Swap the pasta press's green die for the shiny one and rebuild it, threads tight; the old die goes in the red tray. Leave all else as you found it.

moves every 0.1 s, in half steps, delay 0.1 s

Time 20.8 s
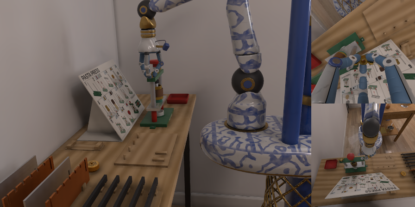C516 R489556550500600500404500472015t500485646i514507647m486508646e563475523

R491566409497528501500t500511494i482493490m517492490
R492578424498528499500
R494590438500526500500t500510495
R495602461499526502500i483493491
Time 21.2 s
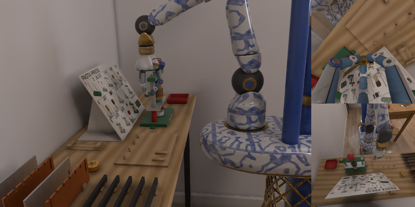C516 R488571531500600500400500492014t500486645i514508646m486508646e560475520

R499608481499528502500
R500610496497526501500
R500604500497524501500
R501584503499518502500
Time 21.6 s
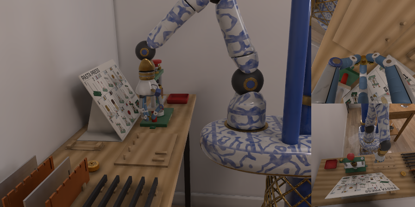C516 R487593526500600500401500511014t500486645i514508646m486508646e548479520

R501562503502510501500m518493490
R501540503
R500526500
R500512500t500508497i485495493m515494493
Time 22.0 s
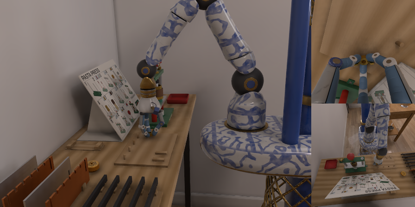C516 R487607526500600500402500520014t500486645i514508646m487508646e539483521

Rt500506497i487496494m514495493
Rt500508496i486495493m515494492
Rt500509495i484495492m517493491
Rt500510495i483494492m518493491
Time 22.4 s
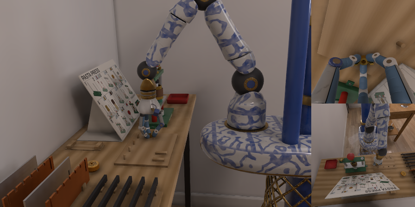C516 R487608526500600500402500520015t500486645i514508646m487509646e538483521

R500504500
R500502500t500507497i487496495m514495494
Rt500502499i496498498m505498498
Rt500499500i501500500m499500500
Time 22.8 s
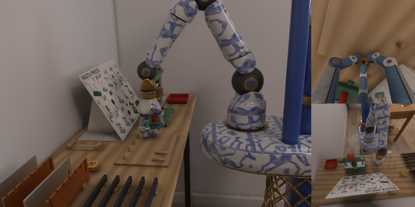C516 R487608526500600500402500520015t500486645i514508646m487509646e538483521

Rt500499500i501501500
Rt500498500i501501500m498501500
Rt500497500i502502500m498501500
Rt500493500i505504500m495503500
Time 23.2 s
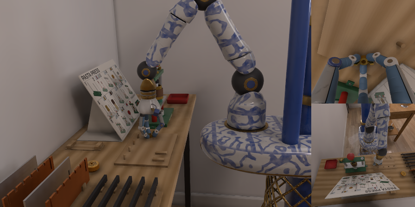C516 R487608526500600500402500520018t500484645i515508646m485509646e538483521

Rt500487501i510507501m490506501
Rt500486501i511508501m488507501
Rt500487501i511507501m488506501
R499498502t500490501i509505501m491505501
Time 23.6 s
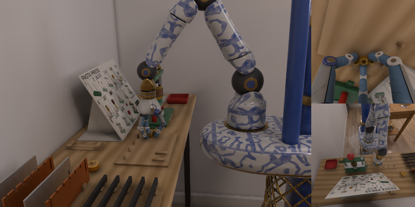C516 R487608526500600500402500520034t500475645i521513646m479513646e538483521

R500480500t500496501i504502501m496502501
R500456500500502500500t500504500i495497499m505497499
R502434501500504500500t500511498i486492496m514492496
R502420501500506500500t500501500i499499500m501499500
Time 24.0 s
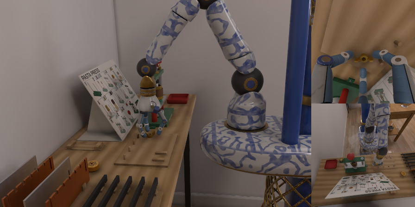C516 R487604526500600500402500520048t500468646i528516646m472516646e541482521

R500406500498514499500t500500501i501500501m499500501
R500394500498520499500t500497501i506503502m494503502
R500390500500524500500
R501390503501524498500t500499500
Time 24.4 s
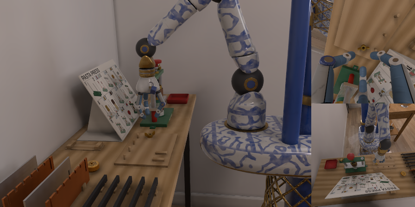C516 R487585526500600500404500529040t500471646i524514646m476514646e554477520

R506392514499524497500
R512398529498524499500
R524414549500524500500m499501500
R534430570501526498500t500499500i501501500
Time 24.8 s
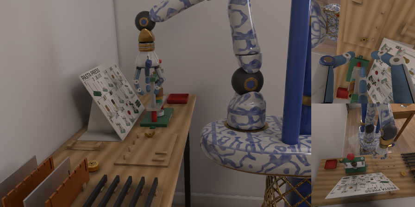C516 R488562529499600500411500546043t500470646i526515646m474514646e565475519

R540448587501526498500
R544460593501524498500t500499500
R545464596501524498500
R541466598501524498500t500499500i501500500m499501500
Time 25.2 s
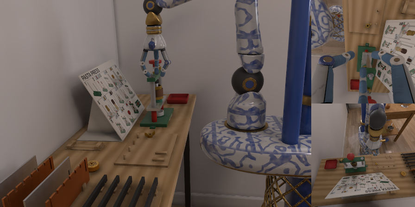C516 R496550545499600500421500561045t500469646i526515646m474515646e572474520

R533466601501524498500
R523466602501526498500t500499500i501501500
R509466604503526499500
R499464606502524501500
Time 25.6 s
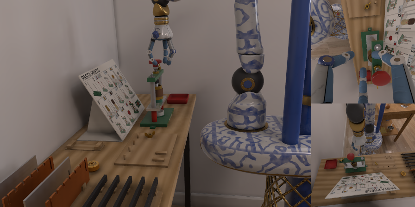C516 R504543566500600499433501574047t500469646i527515646m473516646e571474523

R491466604502524501500
R486468604501524498500
R484476600501524498500
R485488594503524499500
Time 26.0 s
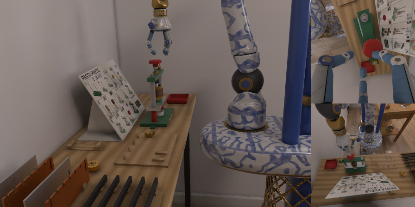C516 R502535588500600499448501585047t500468646i527516646m473516646e558477530

R487514577502524501500
R491538556502522501500
R494552533502518501500
R497550514502512501500
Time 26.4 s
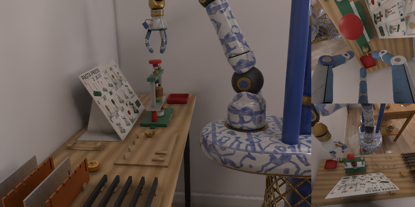C516 R500537605500600499463501593048t500468646i527516646m473516646e547482540

R500532504
hold
R501500498
hold
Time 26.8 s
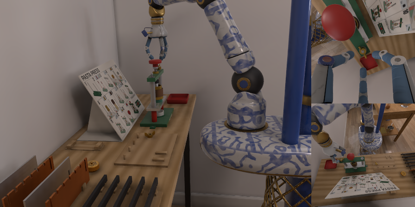C516 R500544607500600500468500595048t500468646i527516646m473516646e546483540

hold
hold
R477508513
R457518525
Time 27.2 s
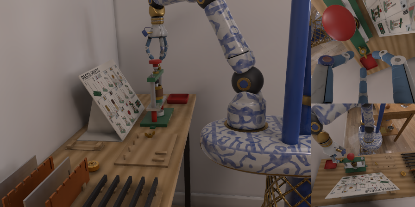C516 R499544607500600500468500595048t500468646i527516646m473516646e546483540

R461532523
R482540513
R495540504
R496536503
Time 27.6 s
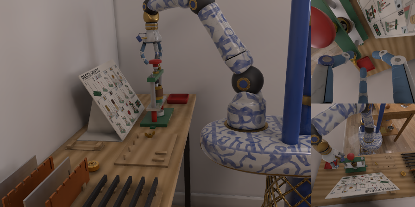C516 R493551611500600500468500595048t500468646i528516646m473516646e540487545

R498520499
R501506498
hold
hold
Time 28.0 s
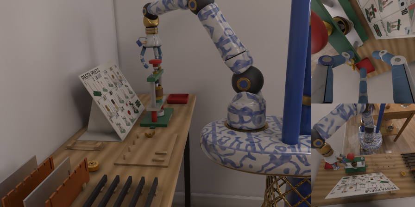C516 R493555610500600500468500595048t500468646i528516646m473516646e540487545

R518500491
R537500485
R547498497
R543498518
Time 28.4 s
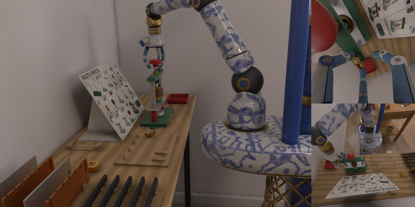C516 R497555609500600500468500595047t500469646i528516646m473516646e542485543

R528498537
R508498545
R483500541t500501500
R465502527t500502500
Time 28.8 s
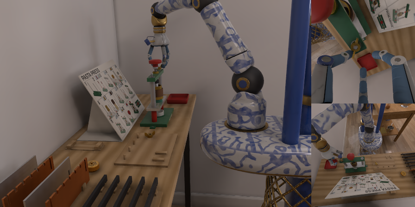C516 R501555616500600500468500595049t500466647i528516646m473516646e543486546

R456500506
R456500486t500504499
R469500464
R487500452
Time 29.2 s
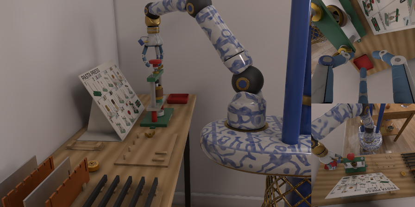C516 R494555617500600500468500595046t500470646i528516646m473516646e538490549

R511500454500502500500
R532498465t500494502
R547498488t500493502
R550498513t500494502
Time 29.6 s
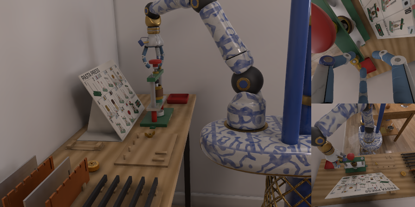C516 R496555609500600500468500595046t500470646i528516646m473516646e542485543

R532500533
R513500545
R487500543
R468500531t500503499
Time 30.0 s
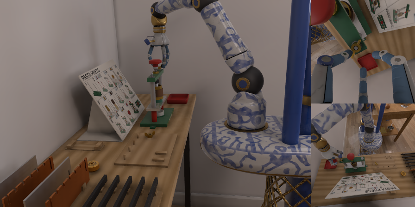C516 R502554616500600500469500595051t500463648i528516646m473516646e543486545

R457500509t500504499
R455500488t500505498
R462500464t500504499
R484500453
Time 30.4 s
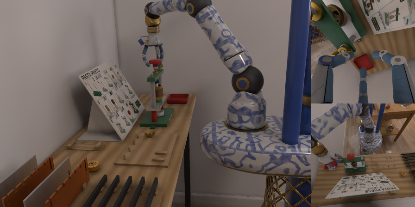C516 R494554617500600500468500595047t500469646i528516646m473516646e538490550

R508500455
R528498463t500496501
R544498485t500494501
R550498508t500494501
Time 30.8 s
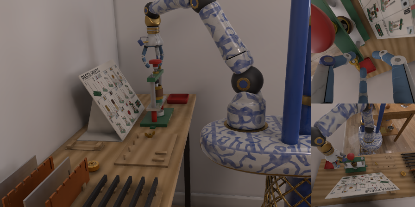C516 R496554609500600500468500595046t500471646i528516646m473516646e541486543

R538500531t500496501
R521498542t500498501
R494500542
R472502533t500502500
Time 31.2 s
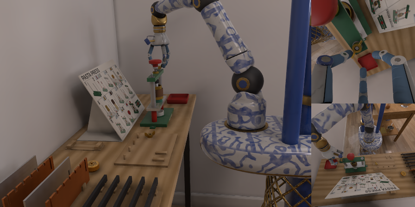C516 R502554615500600500469500595050t500464647i528516646m473516646e544485545

R458500516t500504499
R455500495t500505499
R459500470t500504499
R478500455t500502500
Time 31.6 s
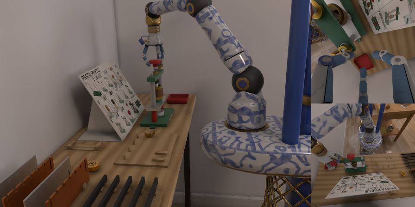C516 R494554617501600500468500595047t500469646i528516646m473516646e538490550

R504498453
R524500458t500496501
R542498479t500493501
R550498504t500493501
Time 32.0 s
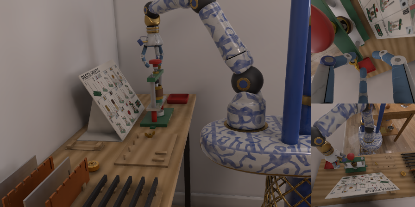C516 R495554609500600500468500595045t500472646i528516646m473516646e541486544

R541498526t500495501
R524500540
R497500544
R476500537t500502500
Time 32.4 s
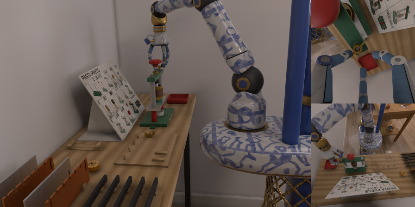C516 R502554615500600500469500595051t500463647i528516646m473516646e544485544

R460500520t500504499
R455500499t500505499
R458500473t500505499
R473500457t500503500
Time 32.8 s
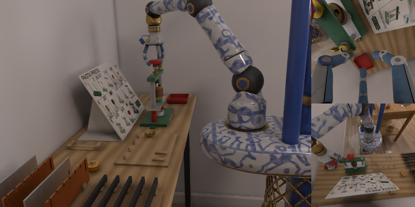C516 R495554618501600500468500595048t500468646i528516646m473516646e538490550

R498500452
R521500457t500497501
R540500476t500495501
R547498493500498500500t500493501i501500500m499500500
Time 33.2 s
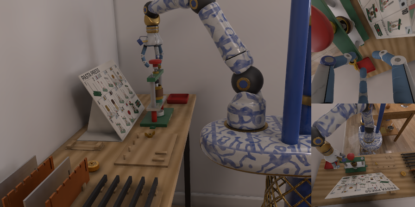C516 R495554609500600500468500595045t500471646i528516646m473516646e541486544

R530500491500484500500t500495500
R508502477500474500500t500498500
R499502479500480500500
Rt500501500
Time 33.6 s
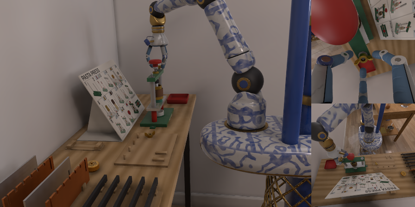C516 R500554606500600500457499590050t500466646i528516646m472516646e546483540

R500500500498498499500
hold
R498500499
R500500500500498500500
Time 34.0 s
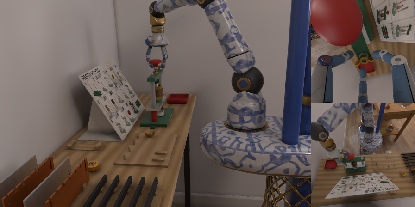C516 R500554606500600500456500590049t500467646i528516646m472516646e546483540

R500502500500486500500
R500502500500474500500
R500500500500468500500
R500500500501468498500t500502500i498499500m502499500
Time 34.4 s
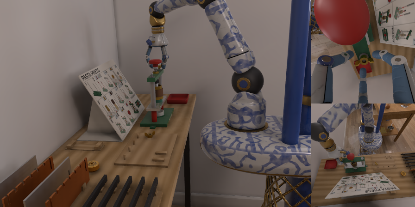C516 R500554606500600500445500583049t500467646i528516646m472516646e547483540

R500500500501466498500t500503499i496498499m504498499
R500502500500468500500t500502500i499499500m501499500
R502500501500480500500t500503499i496498499m504498499
R500500500t500508498i490494497m510495497
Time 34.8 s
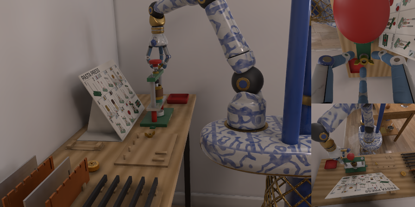C516 R500555606500600500427500568044t500469646i526515646m474515646e547482541

Rt500501500i498499500m502499500
Rt500500501i501500501m499500501
Rt500501502i500500502m500500502
Rm502499501
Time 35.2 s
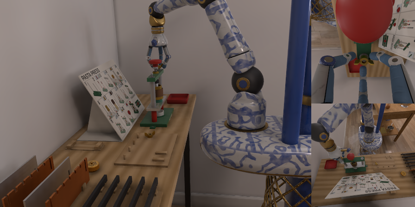C516 R500554606501600500426500567038t500472646i523513646m477513646e547482541

Rt500504500
Rt500505500i496498500m504498500
Rt500505500i496498500m504498500
Rt500505500i496498500m504498500
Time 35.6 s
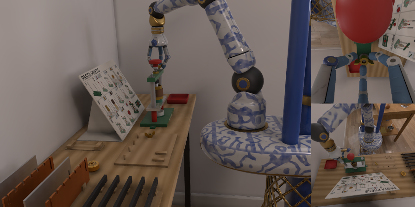C516 R500554606501600500426500568029t500477647i520511646m481511646e547482541

Rt500505500i496498500m504498500
Rt500505500i496498500m504497500
Rt500505500i496498500m504497500
Rt500505500i499500500m504497500
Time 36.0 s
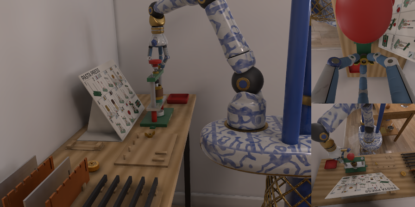C516 R500554606501600500426500568020t500483647i516509647m485509647e547482541

Rt500503499i496498498m504498498
Rt500506496i490494494m510495494
Rt500510494i484491491m515492491
R500500500500496500500t500508496i487494494m511494494
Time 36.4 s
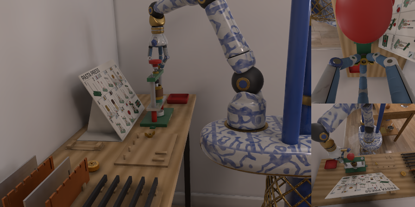C516 R500555606501600500426500568016t500485646i515508646m486508646e547482541

R500500500500472500500t500507497
R502498501500450500500
R502498501500460500500i487495494m512494494
Rt500508496i485494493m513493493
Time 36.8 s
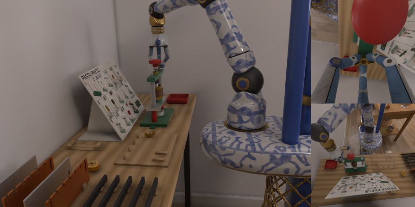C516 R500554606500600500413500549015t500486646i515508646m486508646e548482541

R500500500500496500500t500507497i487495494m512494494
Rt500506497m511495494
Ri488496494
R500498500
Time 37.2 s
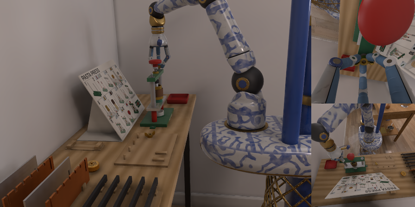C516 R500555606500600500411500546015t500486646i515508646m486508646e548482542

R500488500
R502476501
R506466501500498500500
R511462506500494500500
